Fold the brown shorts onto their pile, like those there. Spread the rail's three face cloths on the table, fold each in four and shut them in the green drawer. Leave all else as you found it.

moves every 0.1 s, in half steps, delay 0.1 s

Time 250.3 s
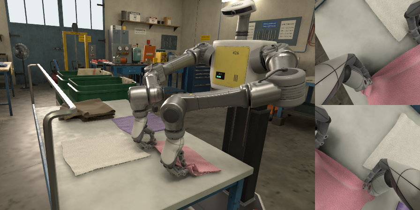C516 R501603458560569540442572461000t518547632i518563635m505560635r489556631e500535536 L529603416560570539558429539000t518454633i519436636m506439635r489444631e600525405

R504494505t498490502i505502500m501505501r500509500 L504492505t498509501i505499499m501496500r500491500
R504494505t498492502i501500500m501501500r500505500 L504494505t499507501i503502499m501499500r500495500
R503494506t498488502i500504500m501504500r500506500 L503494506t498510501i502498499m501496500r500494500
R503494506t499495501i500502500m500501500r500501500 L503494506t499506501m500498501r500498500
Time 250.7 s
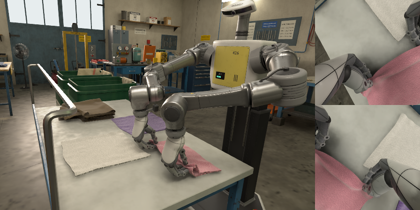C516 R502602458560570540442572461007t517540634i525563635m506563635r489563631e499535537 L530602416560570539558429539008t517461634i525437635m507437635r489437631e601525405

R503494506t499495500i500504500m500504500r500504500 L504494505t499506500i500495500m500495500r500495500
R504494505t499495499i500506500m500506500r500506500 L504494505t499506500i499493500m500493500r500493500
R504494505t499492499i500509500m500510500r500510500 L504494505t499508500i499491501m500491500r500491500
R503494504t499493500i500508500 L503494504t499506500
